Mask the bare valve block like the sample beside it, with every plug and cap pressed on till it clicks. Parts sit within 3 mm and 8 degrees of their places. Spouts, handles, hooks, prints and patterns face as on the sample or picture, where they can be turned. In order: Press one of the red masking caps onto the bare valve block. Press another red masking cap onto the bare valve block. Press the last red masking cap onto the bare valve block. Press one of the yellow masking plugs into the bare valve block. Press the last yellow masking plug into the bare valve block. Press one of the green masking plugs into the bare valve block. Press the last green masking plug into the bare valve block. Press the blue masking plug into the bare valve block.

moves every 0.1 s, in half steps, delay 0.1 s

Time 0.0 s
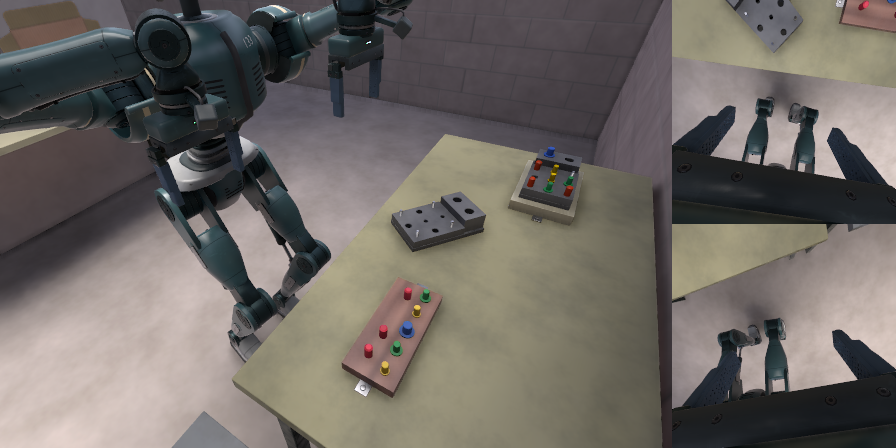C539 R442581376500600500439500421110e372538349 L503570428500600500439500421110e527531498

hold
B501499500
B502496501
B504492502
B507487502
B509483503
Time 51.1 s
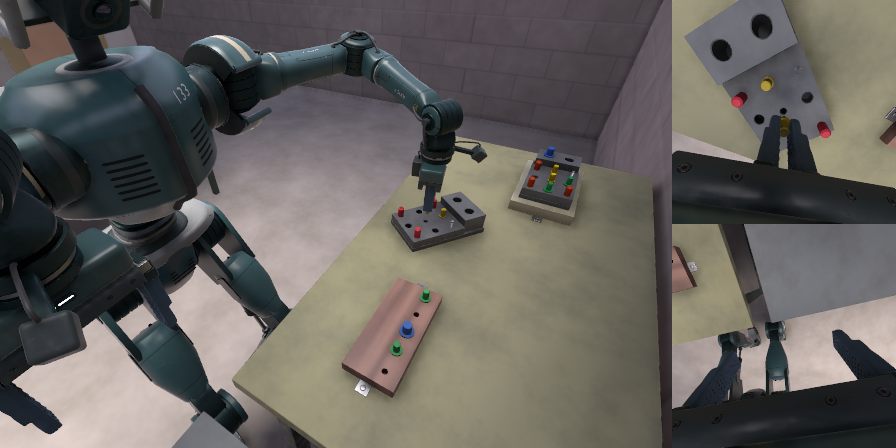C539 R441581297500600500447500415110e375537263 L544630417500600500466500406010e505560480

L500526500
L500520500
L500518500
L500518500
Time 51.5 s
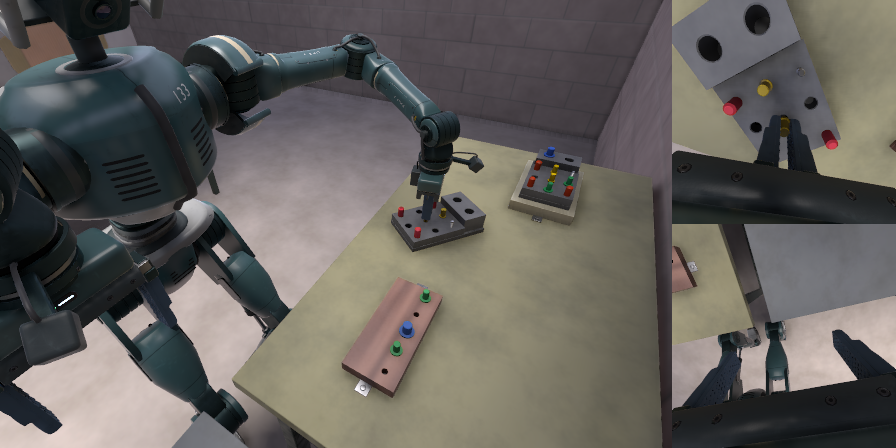C539 R441581297500600500447500415110e375537263 L544635417500600500466500406010e506561480

L499520503
L499520503
L499526503
L498534504
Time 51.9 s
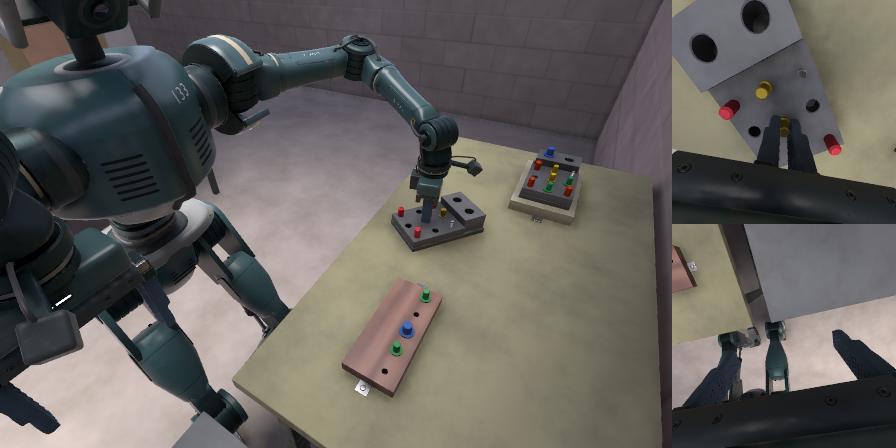C539 R441581297500600500447500415110e375537263 L544637417501600499466499406010e506562479

L499542506
L499550506
L497550507
L497548507
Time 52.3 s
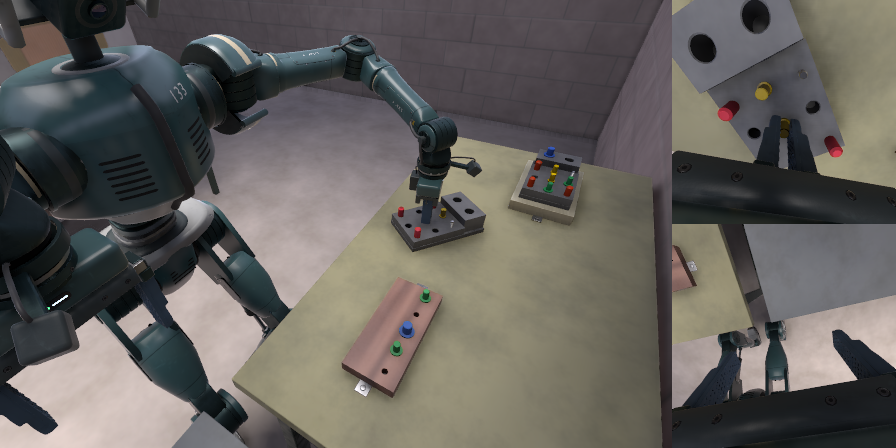C539 R440581297500600500447500415110e375537263 L544637417502600499466499406010e506562479

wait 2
L498532504
L499516503
L498504501
L500496500
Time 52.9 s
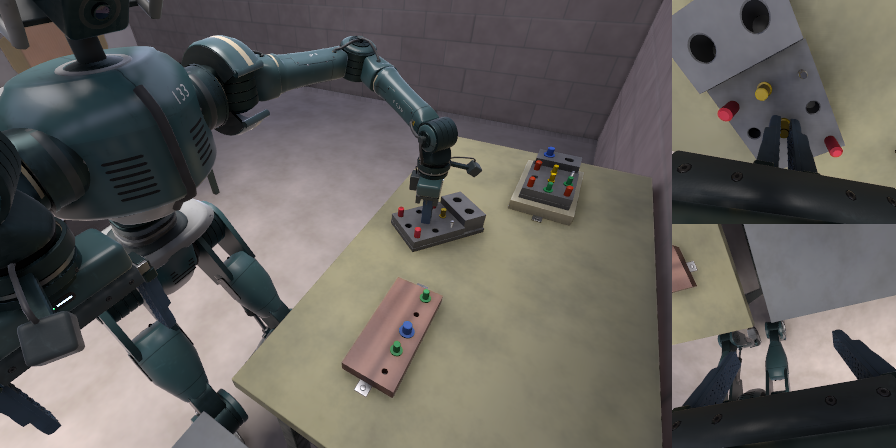C539 R441582297500600500447500415110e375538263 L544637417501600499466499406010e506562480

L500494500
hold
L500492500
hold
L500492500501500502514
